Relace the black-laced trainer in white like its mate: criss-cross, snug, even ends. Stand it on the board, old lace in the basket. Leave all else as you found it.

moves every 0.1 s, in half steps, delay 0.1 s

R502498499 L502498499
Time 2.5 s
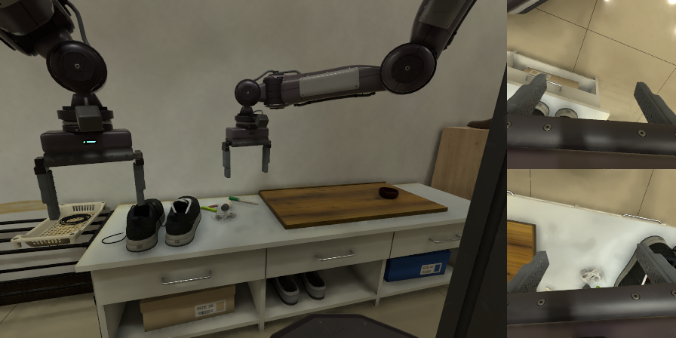C516 R496551415500600500414500450110e578485382 L437547343500600500414500450110e455458274

B501502499
B502506498
B504513497
B507519495
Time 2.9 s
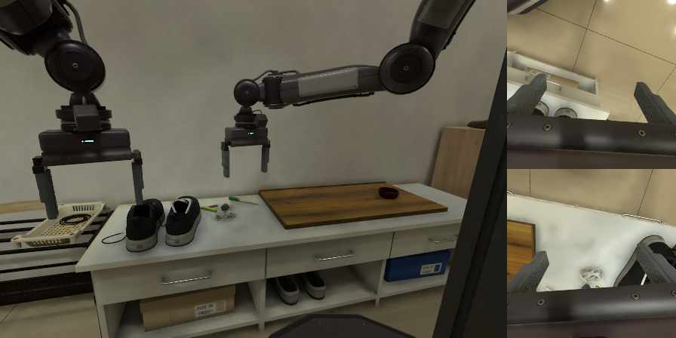C516 R494551415500600500413500450110e575485382 L434547344500600500413500450110e452459274

B509525492
B511531491
B512537490
B514541488
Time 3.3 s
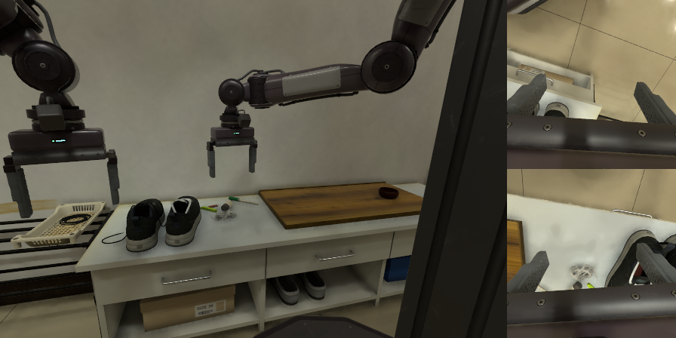C516 R482551414500600500412500452110e563485379 L421547344500600500412500452110e436459274

B516546486
B518550485
B519553485
B520555484
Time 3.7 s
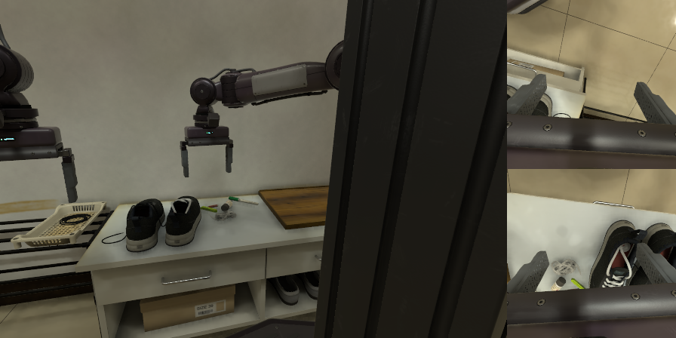C516 R463551413500600500410500456110e542485374 L399548346500600500410500456110e411459276

B520558483
B521560483
B521560483
B522560482
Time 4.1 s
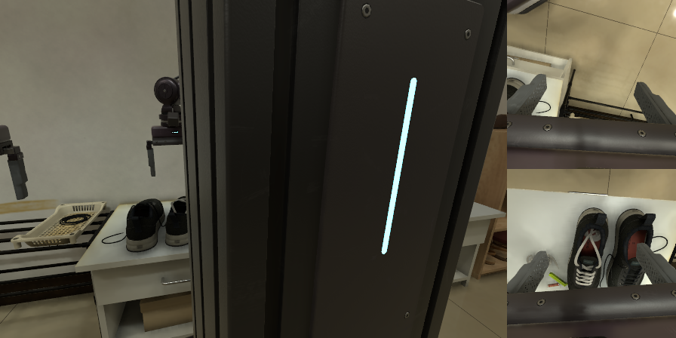C516 R440551413500600500408500461110e517485370 L373548350500600500408500461110e381459279

B522561482
B521560482
B520558483
B520556484
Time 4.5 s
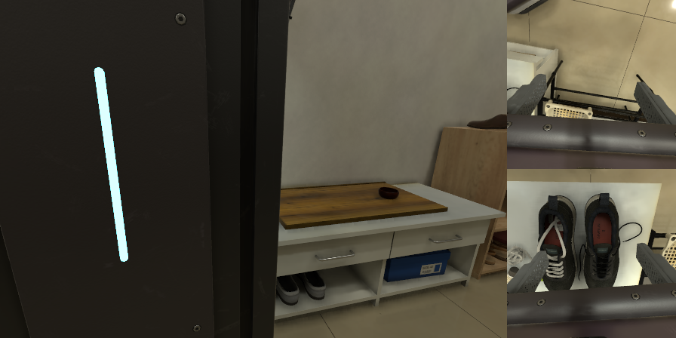C516 R417551415500600500406500466110e492485368 L346548355500600500406500466110e351459284

B519553485
B518549485
B516545486
B514541488
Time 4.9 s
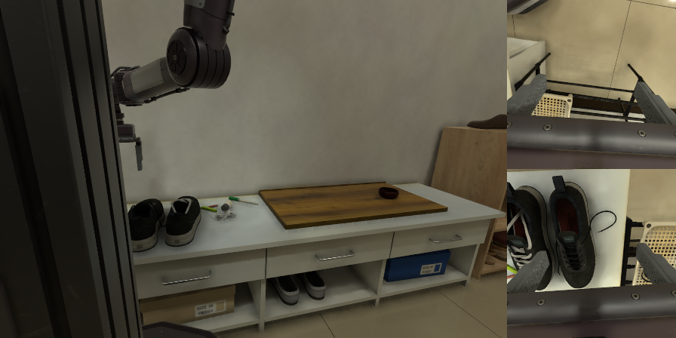C516 R399551417500600500404500471110e471485366 L325548361500600500404500471110e326459289

B512536490
B511531491
B509525492
B507519494
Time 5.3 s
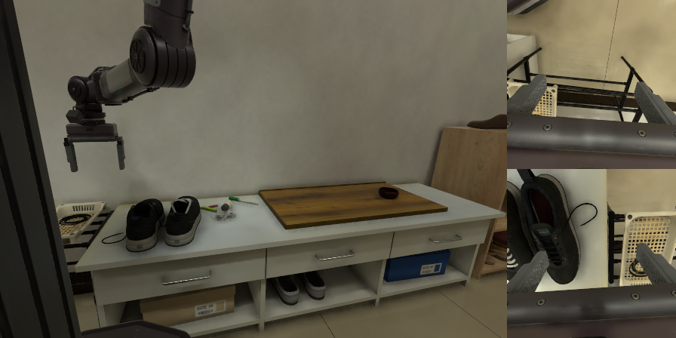C516 R387551419500600500404500474110e458485366 L311548365500600500404500474110e311458293

B504513496
B502507498
hold
hold
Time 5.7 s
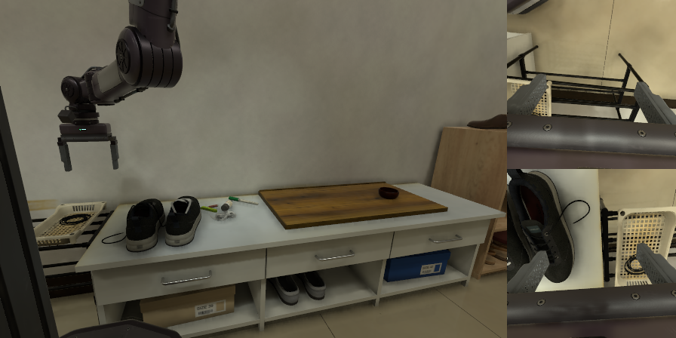C516 R384551419500600500403500474110e454485366 L308547366500600500403500474110e307458294

hold
hold
hold
R530476489509500504500 L527468519501500496489e481486520
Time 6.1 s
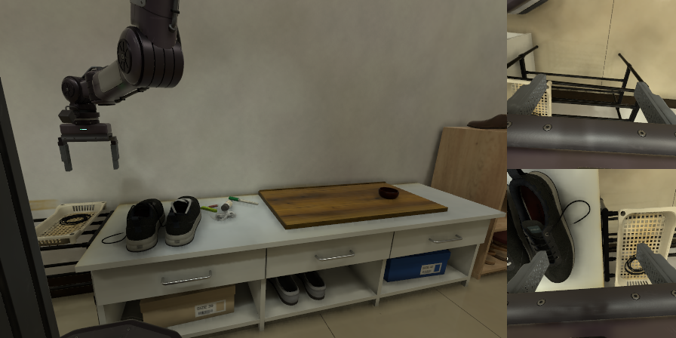C516 R384551419500600500403500474110e454485366 L308548366500600500403500474110e307458294

R560452478518500505495 L551438539502500493479e462470542
R573444470523500506500 L561428545504500491500e461466551
R571442471523498506493 L561430545503500489468e468470553
R569444471523498506500 L557430546501500489500e475476555
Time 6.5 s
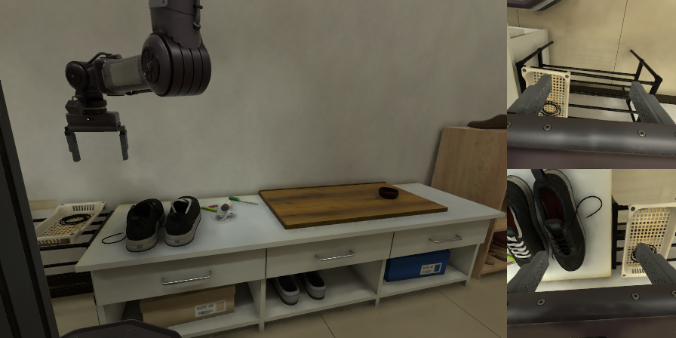C516 R398540414496599516403500474106e473489356 L320533375507600502404507474083e299452304

R569444473523500506495 L557430546502502491485e476472559
R569444473521500506500 L559430545504502491500e474462562
R569444473521500506497 L559430545503500489489e477456563
R569442471523500506500 L557430546503500489500e483458563
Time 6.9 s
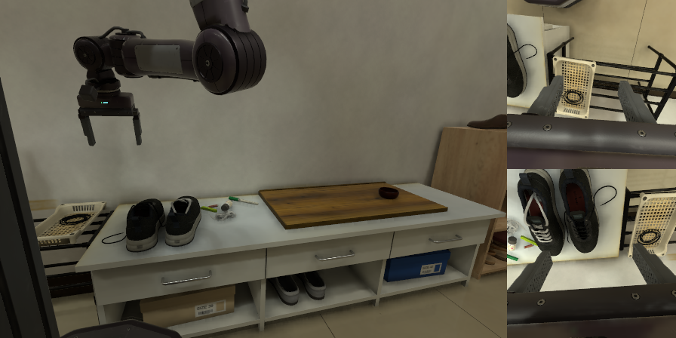C516 R412527408491594532403500474098e497485352 L332518386514599504404515475057e293444317

R563446473520498505500 L557430546504500491489e488456564
R539468484511500503500 L560430547504500491500e492458565
R513490494 L558430548503500489489e498462563
L557430546503502489500e502464564
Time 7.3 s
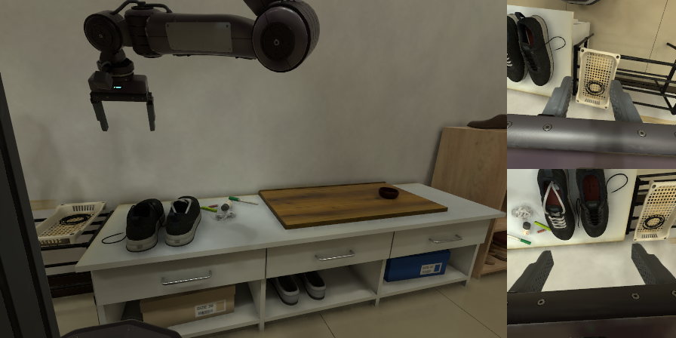C516 R421520405488590541404500474098e512476357 L345503396522597506406522475035e292434331

L557430546504502491490e506464563
L557428546504500491500e509466560
L560428547503500489489e514464561
L559430545503500489500e515454558
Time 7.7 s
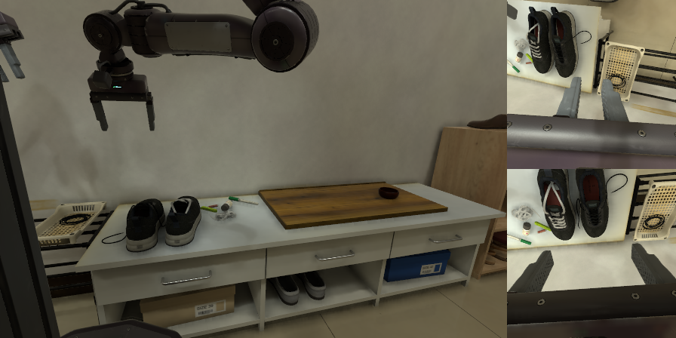C516 R421520405489591541403500474098e512477357 L358488406529595507408530476014e293426344

L554434542502500491500e515446550
L535460525503500495500e512468534
L512486507e505494511
Re497504497
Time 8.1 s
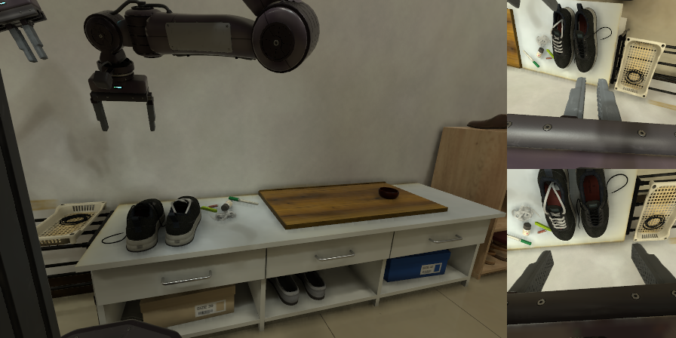C516 R421520405489591541403500474098e512476357 L365479412533594508409534476014e296419351

hold
L499498498
hold
hold
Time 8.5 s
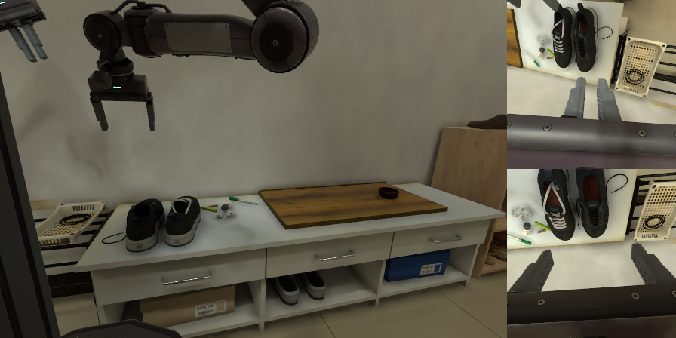C516 R421520405489591541404500474098e512477356 L365479412533594509409534477014e296420351

R502500499
L501498498
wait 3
R501502498 L501502498
R501508498e498510499 L501510498e501504502
R502520499e497524497 L501520498e501516502
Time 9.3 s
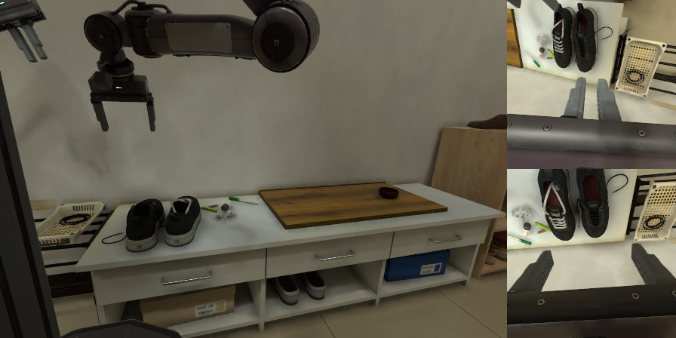C516 R421521405489591541403500474098e512477357 L365480412533594509409534477014e295420351

R502532499e496538495 L502530499e501530502
R501540498e498542499 L502540499e501540504
R499548498e500538508 L501548498e501546502
R499546498e503536510 L501546498e501544502
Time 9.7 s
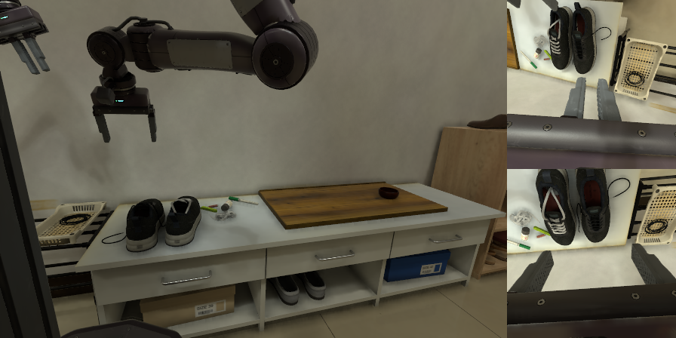C516 R421530405489591541403500474098e513485358 L365489412533594509409534476014e295429351

R499544498e501538504 L499542498e501540502
R499540498e498542501 L499540498e501540502
R501536498e496544495 L501536498e501540502
R501536498e496544495 L502536499e501540504
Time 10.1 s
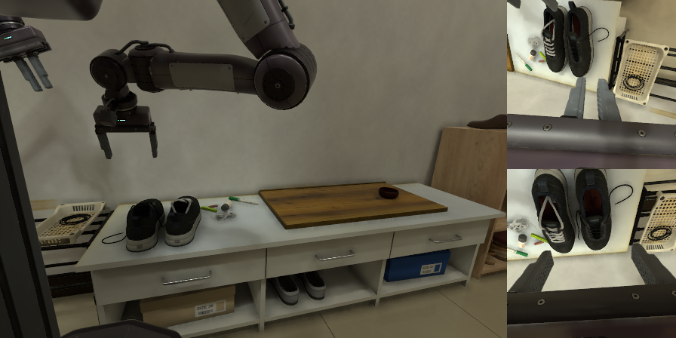C516 R421539405489591541403500474098e513494359 L365498412533594509409534476014e295438351

R501540498e498542499 L502538499e501540504
R500538500e498542499 L501538498e501540502
R500538500e498542499 L501538498e501540502
R501538498e496542495 L499536498e501538502
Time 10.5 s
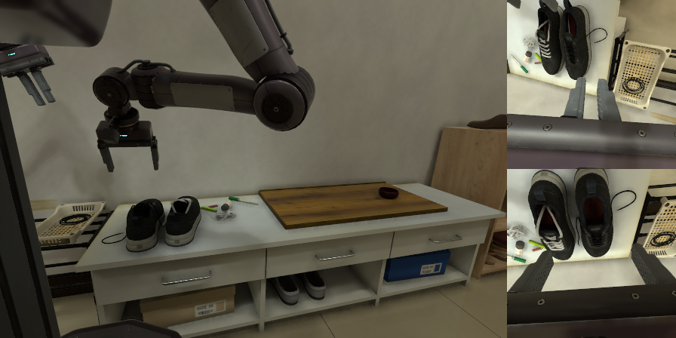C516 R421548405489591541403500474098e513502359 L365507412533594509409534477014e295446351

R501538498e497542497 L500536500e501538502
R499538498e498542499 L502536499e501540504
R500536500e497542497 L501536498e501540504
R502538499e498540499 L501538498e501540502
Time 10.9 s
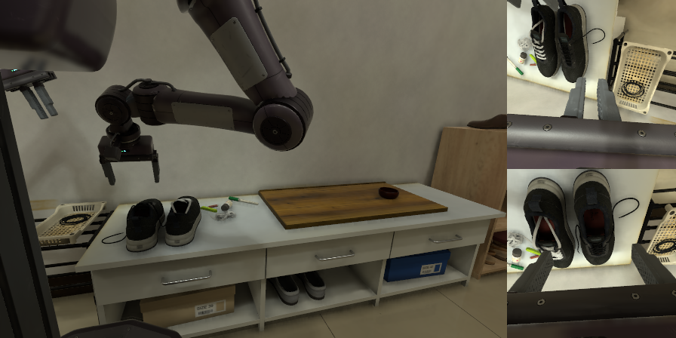C516 R421557405489591541404500474098e513511358 L365516412533594509409534477014e295455351

R501538498e498540499 L501538498e501538502
R499538498e499540498 L501536498e501538502
R499538498e499542496 L500536500e501540502
R501534498e495546491 L500532500e501538504
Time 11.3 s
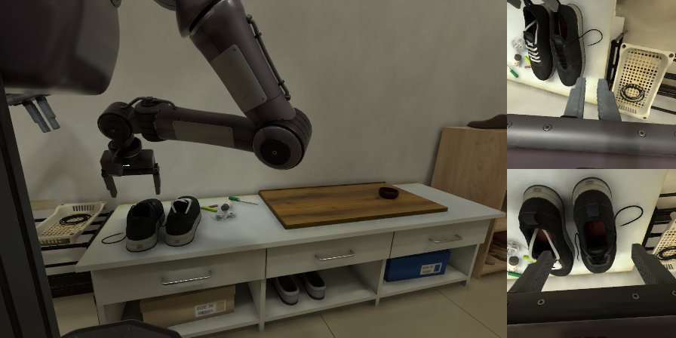C516 R421566405489591541403500474098e513520358 L365524412533594509409534477014e295464351

R502522499e491546484 L501524498e501532504
R499512498e492530488 L501512498e501520502
hold
R502500499
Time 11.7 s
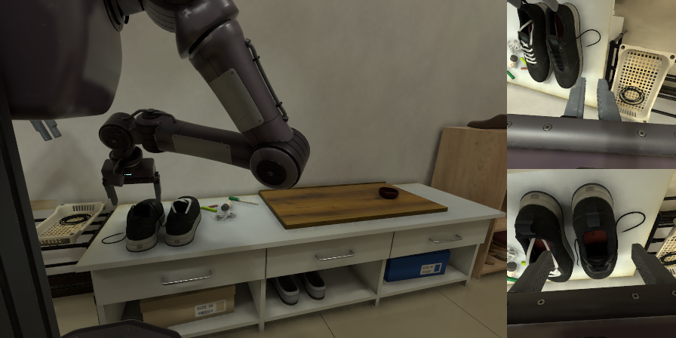C516 R421569404489591541404500474098e512526356 L365528412533594509409534477014e295468351

hold
hold
hold
R489532512500496500500
R480562523500494500500
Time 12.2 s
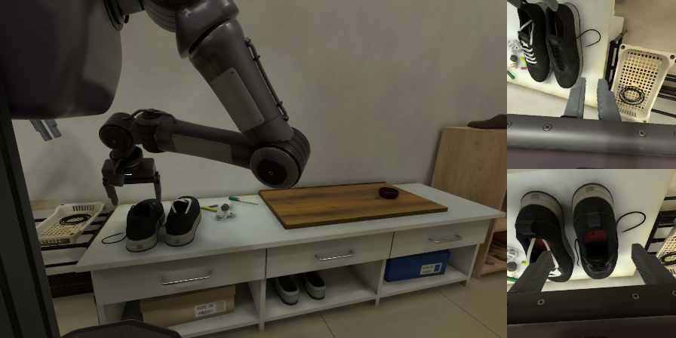C516 R421570405488591541404500473098e512526359 L365528412533594509409534477014e295468351

R485564525500494500500
R490554522
R493548519
R495544518
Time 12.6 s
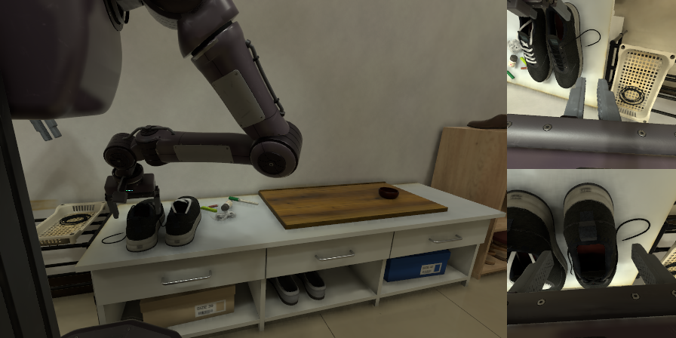C516 R417583411488591540405500470098e511523370 L365528412533594509409534477014e295468351

R495542518
R492542517e485496527
R494542516e485498525
R495538518
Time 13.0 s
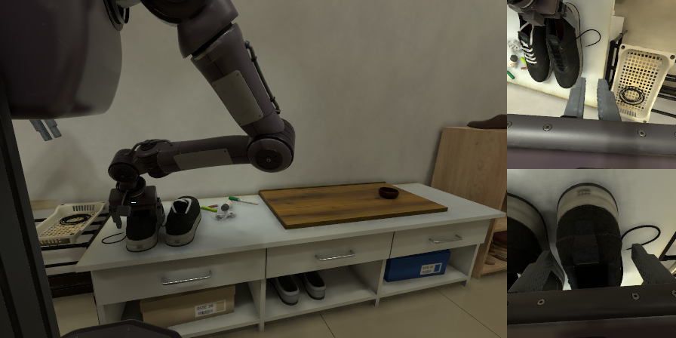C516 R416593415488591540405500470098e508522375 L365528412533594509409534477014e295468351

R496524509
hold
hold
R502500499502500499460
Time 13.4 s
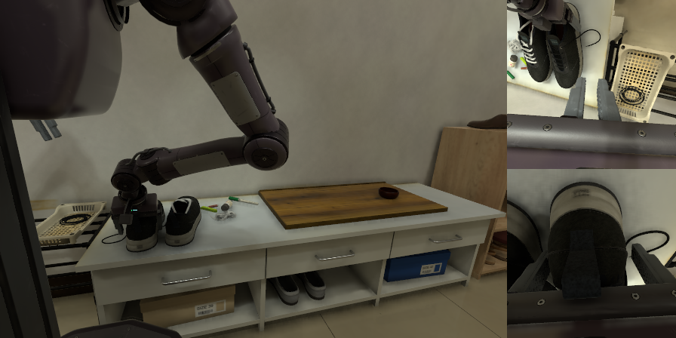C516 R415597417487591540405500470098e507523376 L365528412533594509409534477014e295468351

R502500499502500499460
R501500498500500500460
R501500498500500500460
R499500498500500500460
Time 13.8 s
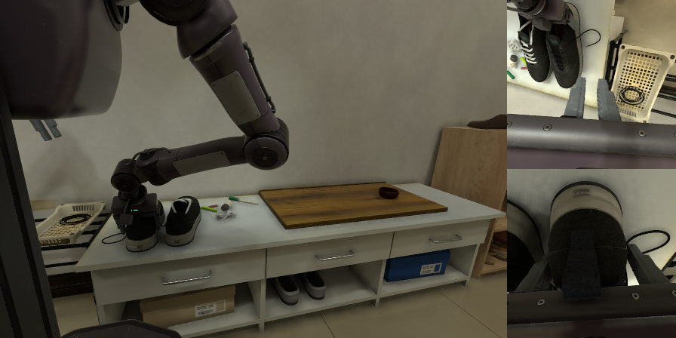C516 R416597417488591541405500470081e507523376 L365528412533594509409534477014e295468351

R499500498500500500490
R499500498500498500490
R499500498500498500490
hold
hold
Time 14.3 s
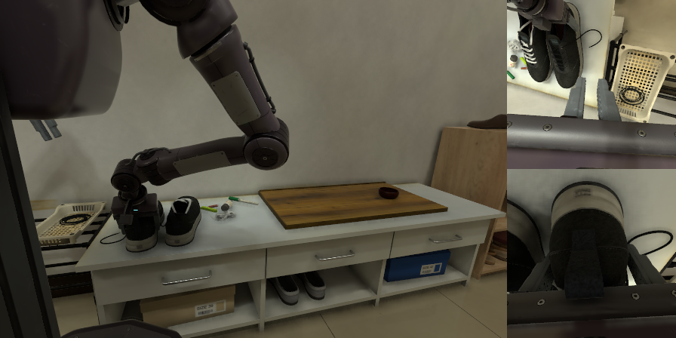C516 R416597417488591541405500470081e507523376 L365528412533594509409534477014e295468351

hold
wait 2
R500470500 L507494508502500499500
R499440498 L511490518504502501500e507486517
R492418500502494501500 L513488521505502503500e509480522
